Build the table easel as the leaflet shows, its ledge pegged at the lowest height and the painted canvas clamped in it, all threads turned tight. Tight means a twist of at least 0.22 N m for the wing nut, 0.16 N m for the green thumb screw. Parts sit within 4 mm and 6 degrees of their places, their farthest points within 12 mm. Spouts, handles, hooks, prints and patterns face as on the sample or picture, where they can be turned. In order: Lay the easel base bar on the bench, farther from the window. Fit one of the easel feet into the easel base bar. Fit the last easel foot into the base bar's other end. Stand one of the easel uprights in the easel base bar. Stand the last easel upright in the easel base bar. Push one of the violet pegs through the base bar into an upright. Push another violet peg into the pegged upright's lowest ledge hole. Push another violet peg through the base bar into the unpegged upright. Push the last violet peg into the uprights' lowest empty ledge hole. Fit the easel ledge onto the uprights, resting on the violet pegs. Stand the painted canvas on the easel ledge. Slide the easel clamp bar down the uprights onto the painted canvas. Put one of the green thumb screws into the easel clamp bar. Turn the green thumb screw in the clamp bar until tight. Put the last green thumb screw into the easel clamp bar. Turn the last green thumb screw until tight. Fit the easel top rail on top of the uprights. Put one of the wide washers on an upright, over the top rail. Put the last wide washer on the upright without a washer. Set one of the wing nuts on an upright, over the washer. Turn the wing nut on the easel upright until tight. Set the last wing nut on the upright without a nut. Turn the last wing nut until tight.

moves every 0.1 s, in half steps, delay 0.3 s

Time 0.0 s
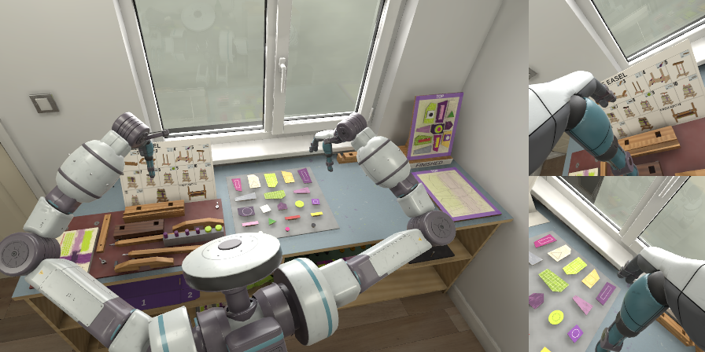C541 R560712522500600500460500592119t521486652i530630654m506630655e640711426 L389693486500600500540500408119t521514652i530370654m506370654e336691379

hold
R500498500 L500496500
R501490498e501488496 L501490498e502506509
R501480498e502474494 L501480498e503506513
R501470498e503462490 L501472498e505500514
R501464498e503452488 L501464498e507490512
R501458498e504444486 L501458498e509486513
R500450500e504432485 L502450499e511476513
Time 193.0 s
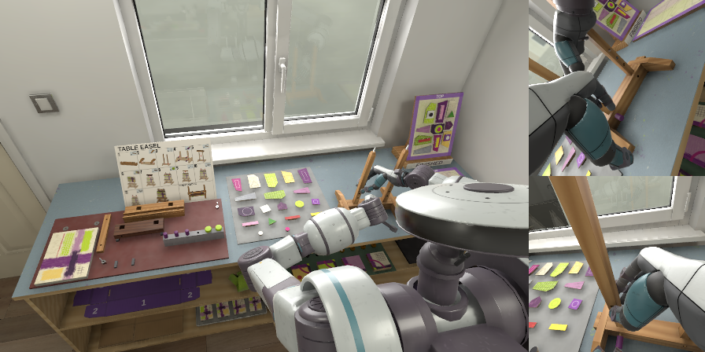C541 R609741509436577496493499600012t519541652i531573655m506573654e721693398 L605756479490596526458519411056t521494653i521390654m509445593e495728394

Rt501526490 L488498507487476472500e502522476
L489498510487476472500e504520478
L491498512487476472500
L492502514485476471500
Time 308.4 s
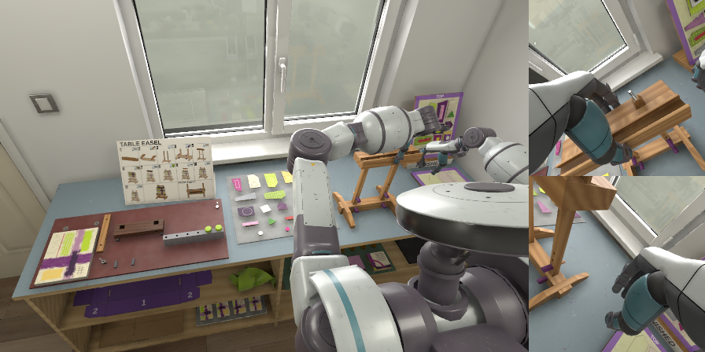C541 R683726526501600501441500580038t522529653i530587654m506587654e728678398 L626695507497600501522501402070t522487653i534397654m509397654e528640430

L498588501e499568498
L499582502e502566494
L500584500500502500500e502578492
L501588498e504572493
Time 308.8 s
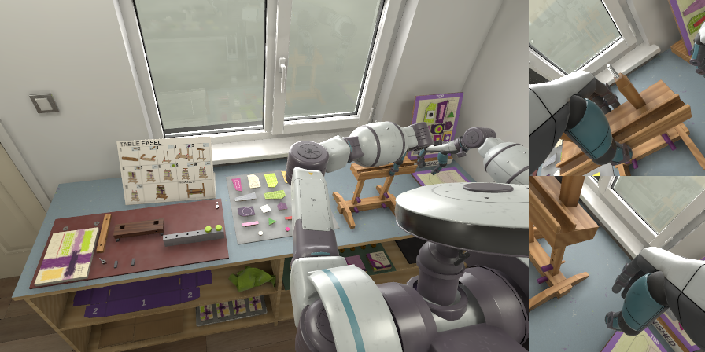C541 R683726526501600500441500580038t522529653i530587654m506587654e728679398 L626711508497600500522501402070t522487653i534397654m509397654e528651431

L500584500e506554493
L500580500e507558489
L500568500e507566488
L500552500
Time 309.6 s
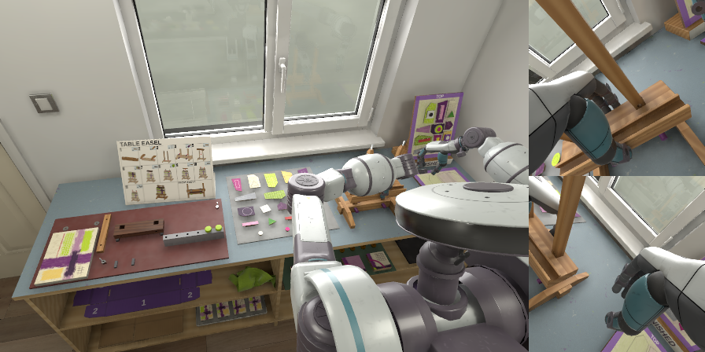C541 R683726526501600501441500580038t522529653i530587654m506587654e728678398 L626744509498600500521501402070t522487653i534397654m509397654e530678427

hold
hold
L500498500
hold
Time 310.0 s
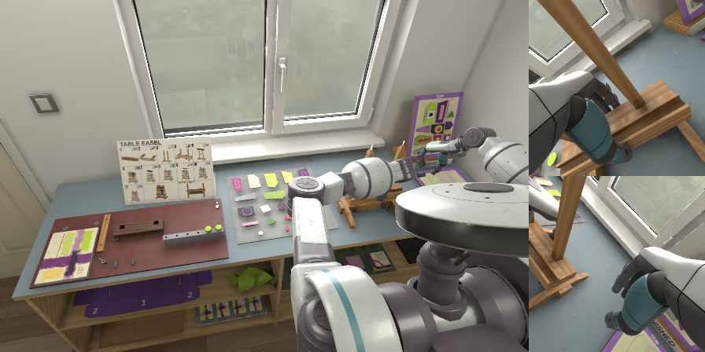C541 R683726526501600501441500580038t522529653i530587654m506587654e728678398 L626746508498600501521501402070t522487653i533397654m509397654e531679427

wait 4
L500498500
hold
Lt501465494i498518498m500517497
L500500500t500483499i499509500m500508499
Lt501500500i501500500m500501500
Lt500501500i500499500m500499500
hold
Lt499500500i500499500m500499500
Lt500501500i500499500m500499500
Lt500505500i500495500m500495500
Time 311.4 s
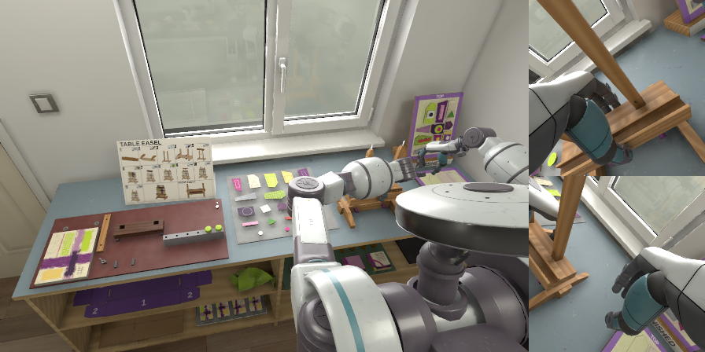C541 R683726526501600501441500580038t522529653i530587654m506587654e728678398 L626746509498600501521501402074t522490653i534396654m509396655e531679427

Lt500508500i500491500m500490500
Lt500506500i500494500m500493500
Lt500502500i500498500m500497500
L500490500m500502500
L501474498m500502500
L500462500
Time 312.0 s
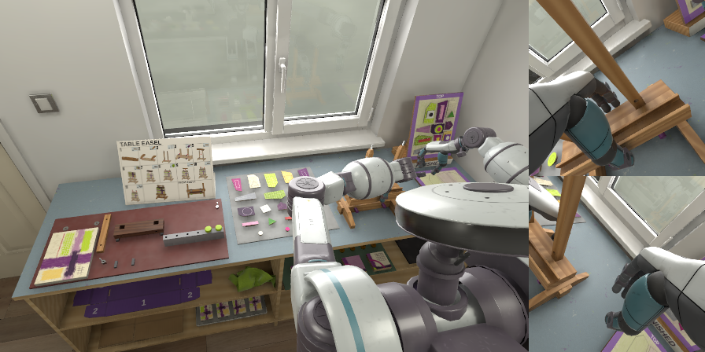C541 R683726526501600501441500580038t522529653i530587654m506587654e728678398 L626746508498600500521501402089t522496653i534388654m509387655e531679427

L500458500
L500470500
L500486500
L500498500500500500500t500499500
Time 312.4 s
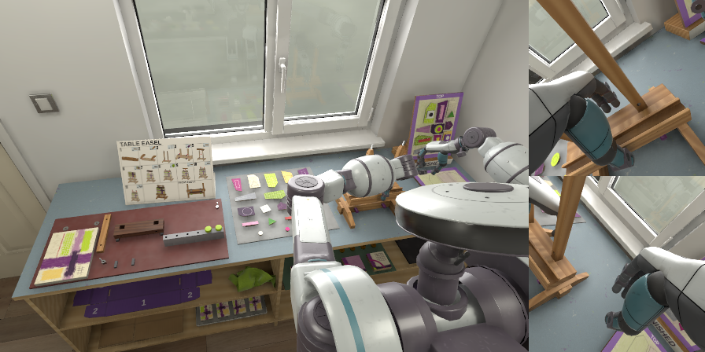C541 R683726526501600501441500580038t522529653i530587654m506587654e728678398 L626741508498600501521501402088t522496653i534388654m509389655e530677427

hold
hold
R503500488 L501490498
R508500471 L501474498e497484503
R514502446 L501460482e488476505
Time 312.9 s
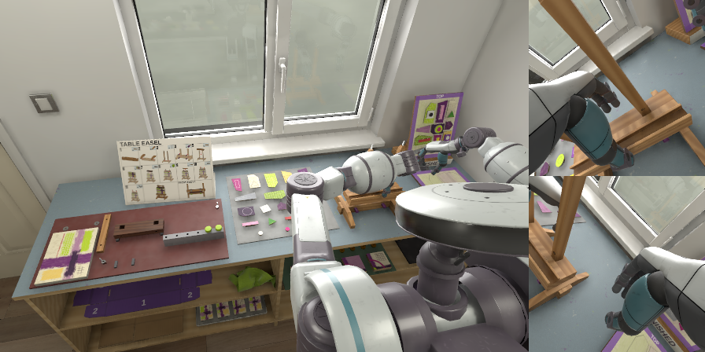C541 R683726526501600501441500580038t522529653i530587654m506587654e728678398 L626737508498600501521501402087t522496653i534388654m509389655e529675428

R519504422 L503454457499500498500e478478504
R520504404 L508466432e473492501
R520500396 L513484412e478502498
R519498397 L518504403e486512498
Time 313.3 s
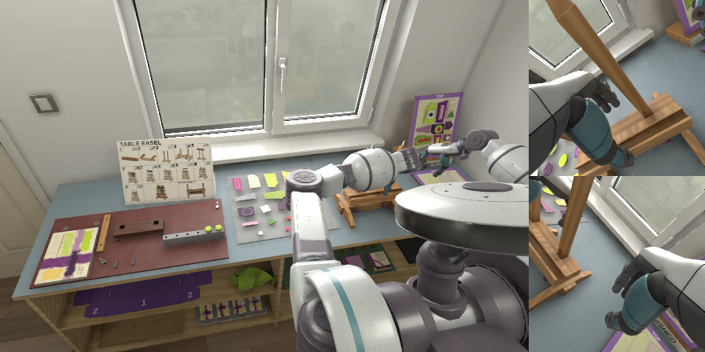C541 R685726521501600501441500580038t522529653i530587654m506587654e732676393 L626733507498600501521501402087t522495653i534388654m509389655e528672428

R518494403 L522512402e495516497
R515498419 L521514406e503518497
R512496441 L521508413499500502500e509512498
R505500464 L519508429e513510499
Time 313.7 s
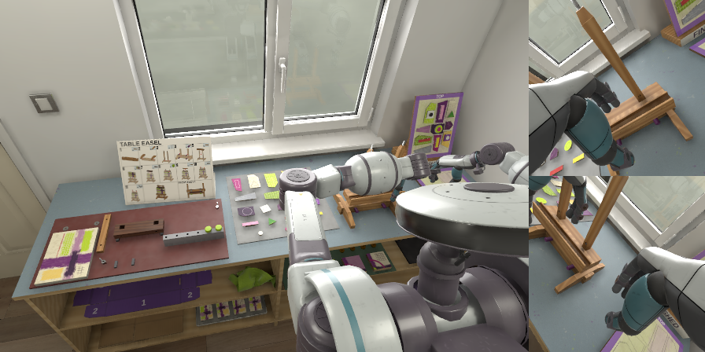C541 R689726498502600502441500580038t522529653i530587654m506587654e745658371 L629729488499600501521501402087t522495653i534388654m509389655e523673428

L516506448
L510502472499500502500
R501502502 L506504487
hold
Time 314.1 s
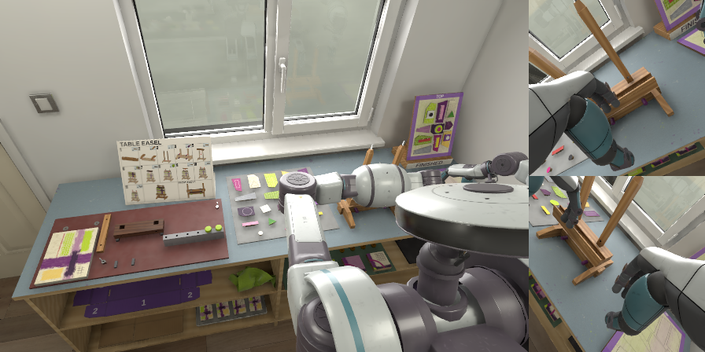C541 R691726487501600501441500580038t522529653i530587654m506587654e748650364 L632731473499600501521502402087t522495653i534388654m509389655e524675428

hold
hold
hold
hold
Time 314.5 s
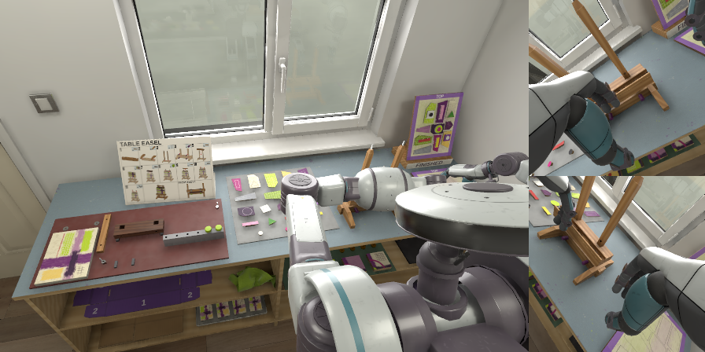C541 R691726487501600501440500580038t522529653i530587654m506587654e748649364 L634731469498600501521502402087t522495653i534388654m509389655e525676427

L498502499
hold
hold
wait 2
B500501500
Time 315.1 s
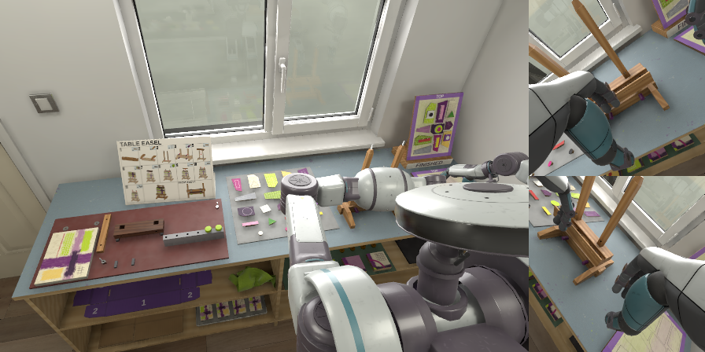C541 R691725487501600501440500580038t522529653i530587654m506587654e748649364 L634731469498600501521502402087t522495653i534388654m509389655e525676427

B500504501
B500507501
B500509502
B500511502
B500514502
B500517502
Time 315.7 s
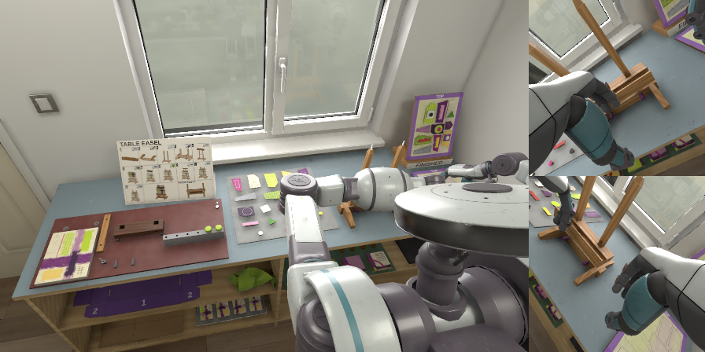C541 R690726487501600501440500580038t522529653i530587654m506587654e746649364 L632732469498600501521502402087t522495653i534388654m509389655e523676427

B500519503
B500521504
B500524504
B500526505
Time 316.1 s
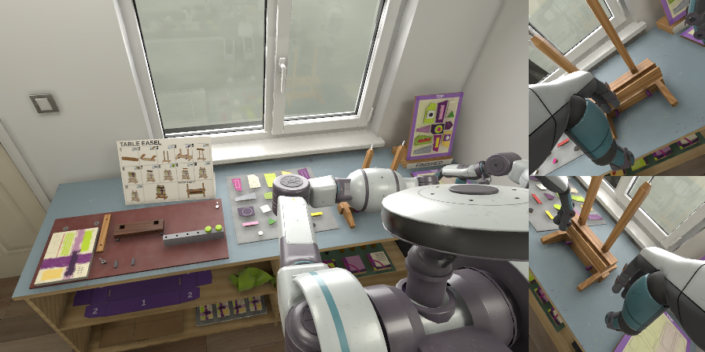C541 R682726487501600501440500580038t522529653i530587654m506587654e738649364 L625732468498600501522502402087t522495653i534388654m509389655e515676425

B500528505
B500529505
B500531505
B500533506
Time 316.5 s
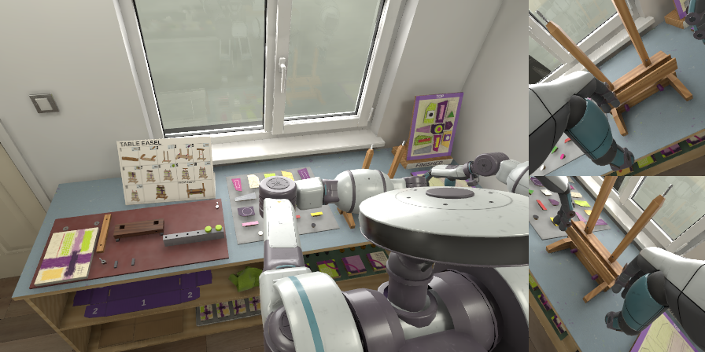C541 R670726486501600501439500579038t522529653i530587654m506587654e727649364 L613732466498600501523502403087t522495653i534388654m509389655e503676422

B500535506
B500537506
B500538506
B500539507
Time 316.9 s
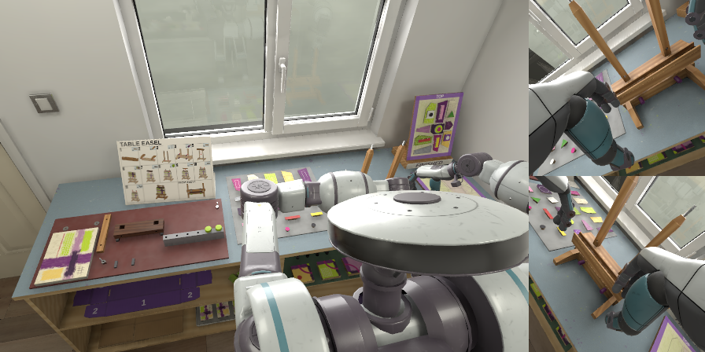C541 R656726485501600501438500578038t522529653i530587654m506587654e717649364 L599732464498600501525502403087t522495653i534388654m509389655e492676419

B500539507
B500540507
B501541507
B501542507
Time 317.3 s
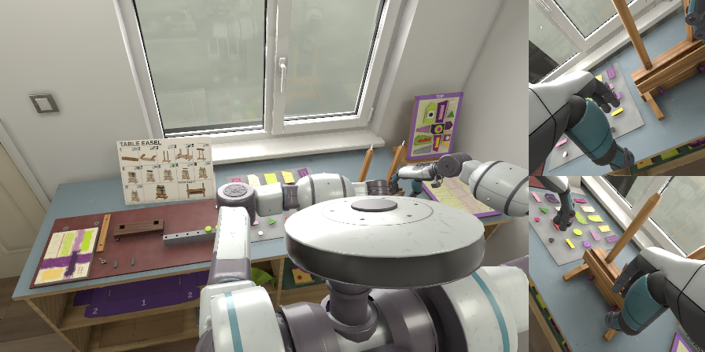C541 R638725483501600501436500577038t522529653i530587654m506587654e700649363 L581731461498600501526502404087t522495653i534388654m509389655e475676414

B500542507
B500542507
B500542507
B500542507
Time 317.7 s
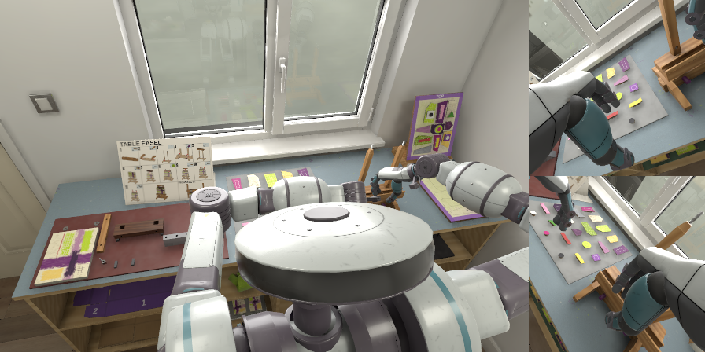C541 R615726480501600501435500576038t522529653i530587654m506587654e678649362 L559732458498600501529502404087t522495653i534388654m509389655e451676407

B500542507
B500542507
B500541507
B500540507
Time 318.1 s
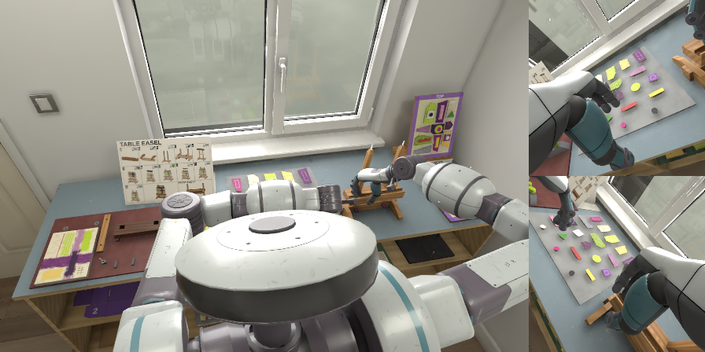C541 R597726478501600501433500574038t522529653i530587654m506587654e664649360 L541731454498600501530502405087t522495653i534388654m509389655e437676402

B500539507
B500538506
B500537506
B500536506
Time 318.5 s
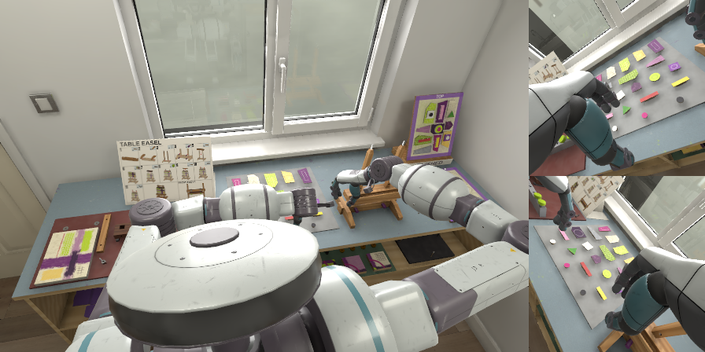C541 R576725474501600501432500573038t522529653i530587654m506587654e647649359 L521731449498600501532502405087t522495653i534388654m509389655e418676396

B500534506
B500532506
B500530505
B500529505
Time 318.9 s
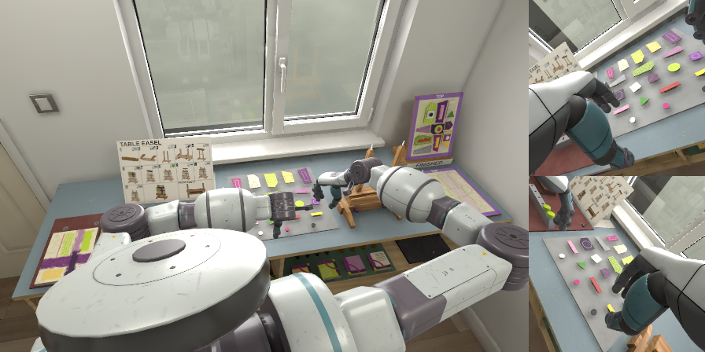C541 R556725471501600501430500572038t522529653i530587654m506587654e627649356 L502731445498600501534502406087t522495653i534388654m509389655e398676388

B500527504
B500525504
B500522504
B500520504
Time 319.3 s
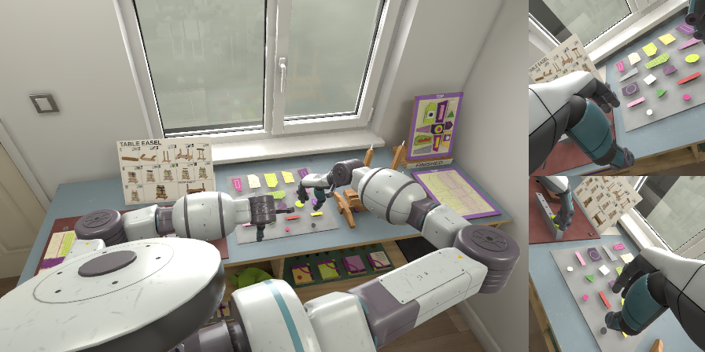C541 R543726468501600501429500571038t522529653i530587654m506587654e617649355 L489731441498600501535502406087t522495653i534388654m509389655e388676384

B500518503
B500516502
B500513502
B500510502
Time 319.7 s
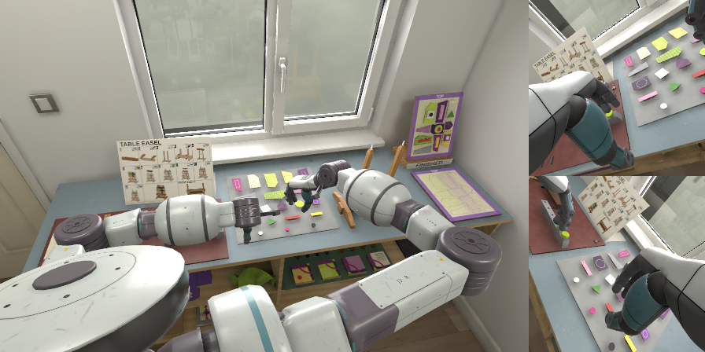C541 R532725466501600501428500570038t522529653i530587654m506587654e607649353 L478731438498600501536502407087t522495653i534388654m509389655e377676380

B500507502
B500505501
hold
hold
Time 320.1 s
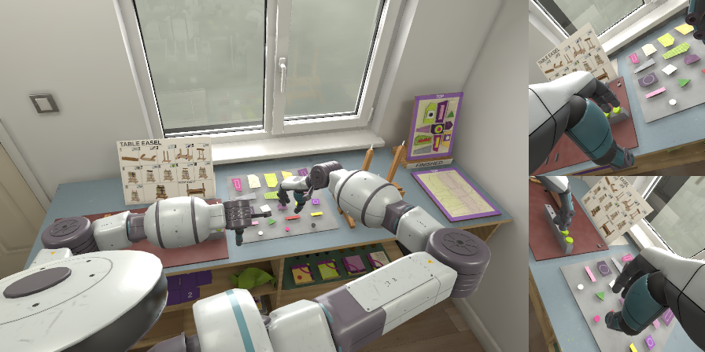C541 R525725464501600501428500569038t522529653i530587654m506587654e601649352 L471731436498600501537502407087t522495653i534388654m509389655e371676377

hold
R481502495m500499500 L481504501i500502500
R457506491500502500500t499503500i500497500m500496500 L458506503498502499500t500496500i500505500m500504500
R427510485500504500500t500502500i500499500m500499500 L428510508496502499500t499493500i500508500m500508500
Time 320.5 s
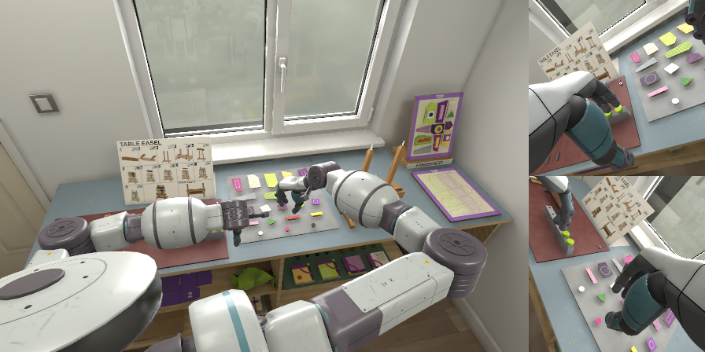C541 R524725464501600501428500569038t522529653i530587654m506587654e600649352 L470731436498600501537502407087t522495653i534388654m509389655e370676377

R408510482502504501500t501511498i500493499m500497499 L406512510497502497500t499490500i500510500m500510500e417498478
R394512478502504501500t500501500i500499500m500498500 L393514513497502497500t500490500i500506500m500505500e406496471
R391512475502504501500t500503500i500498500m500498500 L389510512496502499500t500497500i500505500m500505500e405496466
R391510475502506501500t500511498i500493499m500495499 L389508512494502498500t500497500i500503500m500504500e408496463
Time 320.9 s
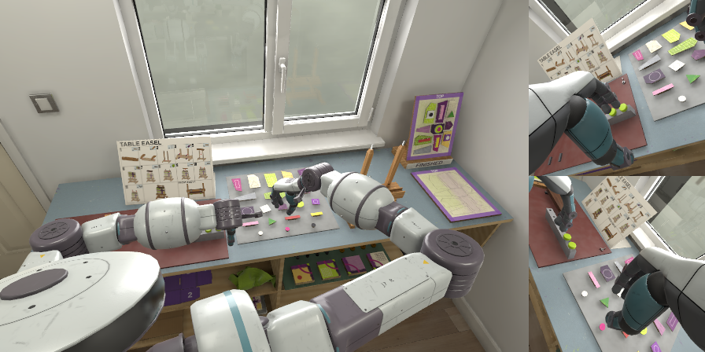C541 R516727462501600501429500570034t521531653i530586654m506585654e599652354 L463732437498600500536501407079t522492653i534393654m509392655e363677375

R391510475502506501500t500498500i500501500m501500500 L389508512494504498500t500499500i500501500m500502500e411494460
R391510475502506501500t499496501i500501501m500501501 L388506516t500489499i500505500m500505499e414492456
R389510472501504502500t499492502i500504501m500502501 L388506516496502499500t500499500i500501500m500501500e419492454
R389510472501504502500 L389504514496502499500t500496500i500503500m500503500e424492453
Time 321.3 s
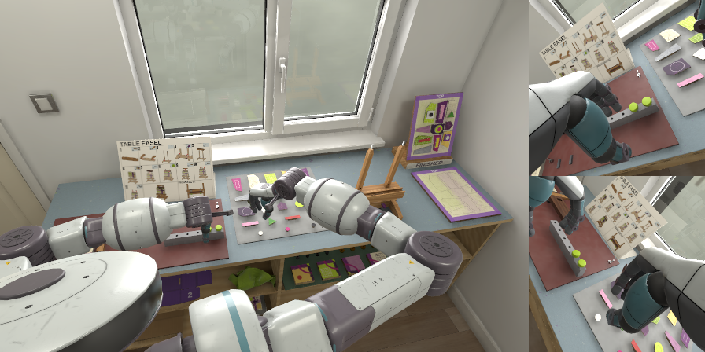C541 R491729457500600503432498573020t522540652i530580654m506581654e593666362 L438735439499600496534497406064t521484653i533401654m509401655e339676366

R391508473504506501500 L391502514496502499500t500504500i500499500m500499500e428490452
R391508473504506501500 L391504514496502499500i500499500e432490453
R390504471504506501500 L390502516496502499500e436490452
R390506471502506501500 L388504516495504497500e441490451
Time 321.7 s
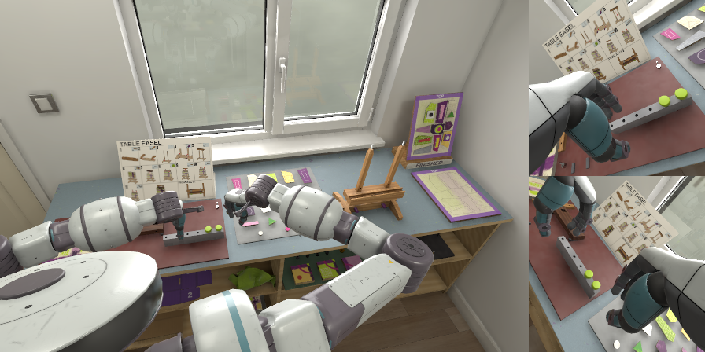C541 R471731452499600503434497575030t521533653i530583655m506583655e586677369 L417736442499600494533495406057t521480653i533403654m509403654e327674359

R390504471502506501500 L388502516e445490452
R392506471504506501500 L388504518496502499500e450490454
R390508469504506501500 L390504516496502499500e456492457
R392502471504508501500 L390500518496502499500e459490458
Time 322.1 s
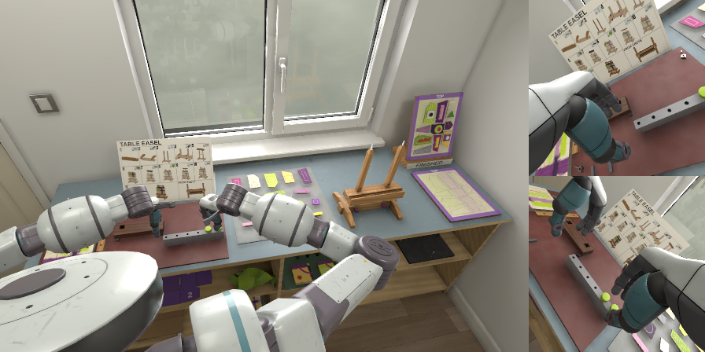C541 R449733446499600505438495578030t521533653i530583655m506583655e571692379 L395737445501600491530491405060t521482653i533402654m509402654e313672349

R390506469504508501500 L390504516496502499500e463492459
R390504471506506502500 L390504518496504499500e469492463
R390504469506506502500 L390506518497504497500e471494468
R392504469503508503500 L388508516497502497500e475496470
